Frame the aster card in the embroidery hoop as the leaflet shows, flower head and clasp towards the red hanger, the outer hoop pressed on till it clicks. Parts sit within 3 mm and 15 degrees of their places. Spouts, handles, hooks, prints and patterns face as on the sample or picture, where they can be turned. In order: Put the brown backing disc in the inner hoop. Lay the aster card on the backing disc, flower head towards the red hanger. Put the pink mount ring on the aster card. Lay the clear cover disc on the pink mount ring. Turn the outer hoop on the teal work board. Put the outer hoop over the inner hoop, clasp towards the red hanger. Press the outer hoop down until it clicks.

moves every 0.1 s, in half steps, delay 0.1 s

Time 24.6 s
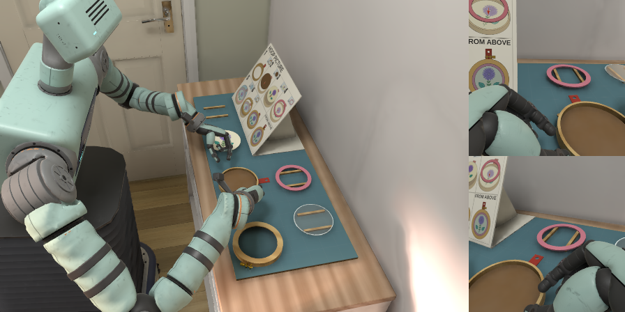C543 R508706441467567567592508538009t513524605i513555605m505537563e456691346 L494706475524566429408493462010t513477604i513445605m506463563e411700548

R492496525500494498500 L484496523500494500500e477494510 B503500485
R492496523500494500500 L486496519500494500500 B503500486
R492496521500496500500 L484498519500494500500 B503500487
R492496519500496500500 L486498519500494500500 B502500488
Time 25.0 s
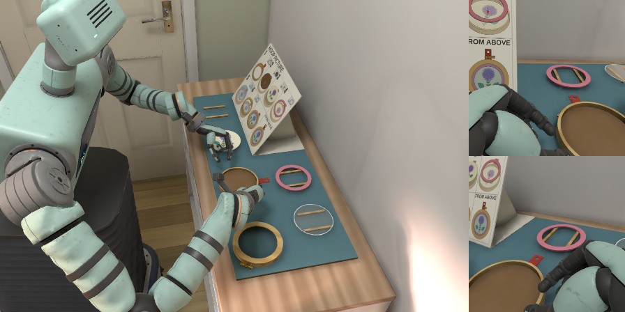C543 R508706441467567567592507538009t513524605i513555605m505537563e456692346 L494706475524566429408493462010t513477604i513445605m506463563e412699549

R494496518500496500500 L489498515 B502501490
R495496516500496500500e504508518 L489496513500498500500 B502501491
R495498514e503508516 L491496511500496500500 B502500492
R495498510502498500500 L493498507 B501500494
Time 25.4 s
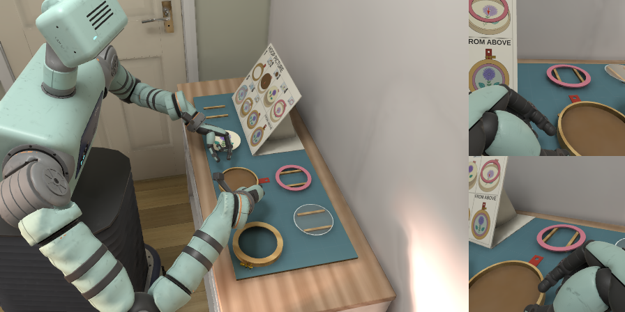C543 R508706441467567567592508538009t513524605i513555605m505537563e455693347 L494706475524566429408493462010t513477604i513445605m506463563e412698549

R496496506 L494496503 B501500496
R496496506500498498500 L496496504 B501500497
R498496504 L498498504500498500500
L498498502
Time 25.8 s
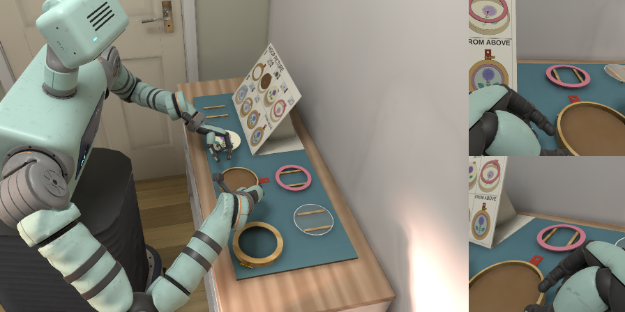C543 R508706441467567567592507538009t513524605i513555605m505537563e455693347 L494706475524566429408493463010t513477604i513445605m506463563e412697550

hold
hold
hold
R497498512500498500500 L495498512
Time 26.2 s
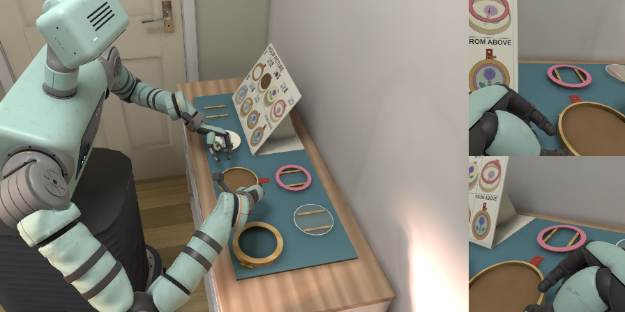C543 R508706441467567567592507538009t513524605i513555605m505537563e455693347 L494706475524566429408492462010t513477604i513445605m506463563e412697550

R494498528498496500500 L492498525502500500500
R489496553496494500500 L484498549504498502500
R486496575496494500500 L478498568504498504500
R483498587496492500500 L475498578
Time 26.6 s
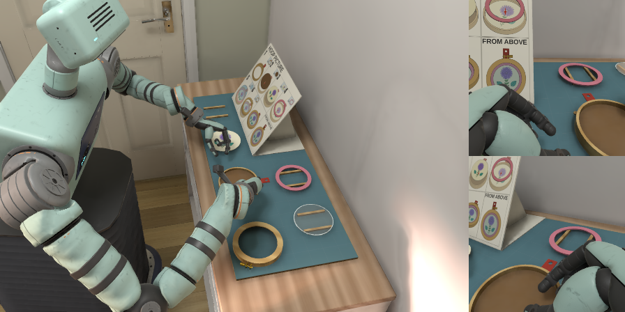C543 R507706450465568565591507541009t513524605i513555605m505537563e458693352 L492706484524568430408492461010t513477604i513445605m506463563e408693554

R484498593494490499500 L475498584504498502500
R484498595494490499500 L475498586506498504500
R482498593494490498500 L475498584506498504500
R483498587496492498500 L475498580504498502500
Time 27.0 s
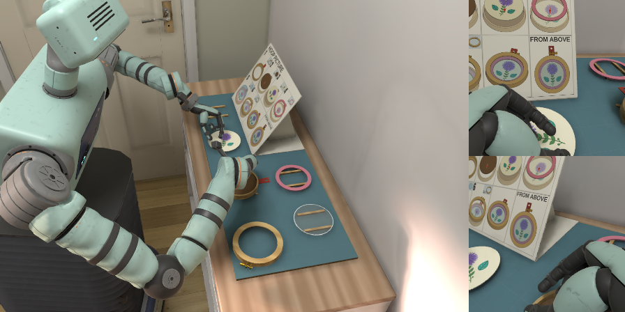C543 R503707473460571558587509549009t513524605i513555605m505537563e466691373 L486707505522571433409490460010t513477604i513445605m506463563e393670566

R485496579496492500500 L476498572504498502500
R489496559496494500500e522472548 L482498553504498502500
R493498534e518476526 L489498531
R497496514 L495498514502498500500
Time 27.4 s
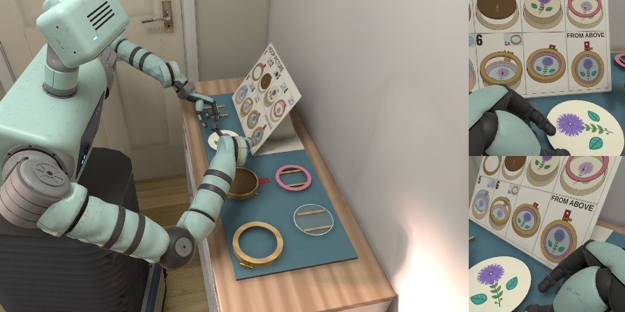C543 R501707486457572554585511552009t513524605i513555605m505537563e469687383 L482707517522572434409490459010t513477604i513445605m506463563e387659569

R498496502
hold
hold
R498496498500498500500
hold
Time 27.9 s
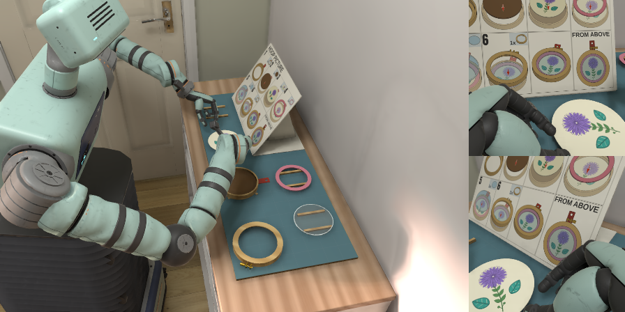C543 R501707487458572554585511552009t513524605i513555605m505537563e470686384 L482707518522573435410490458010t513477604i513445605m506463563e385658569

L498496498
L498494496
hold
hold
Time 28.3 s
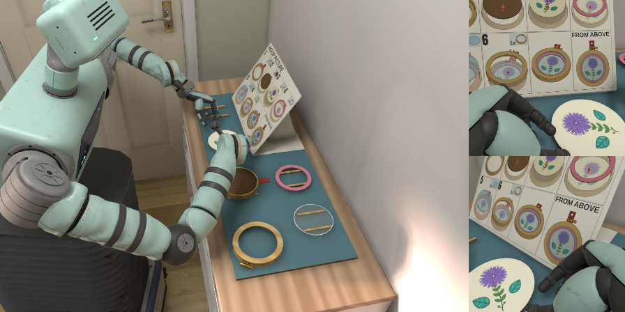C543 R501707487457572554584511553009t513524605i513555605m505537563e470686384 L482707518522573435410490458010t513477604i513445605m506463563e386658569

hold
Le500514496
Le486550481
Le477584462
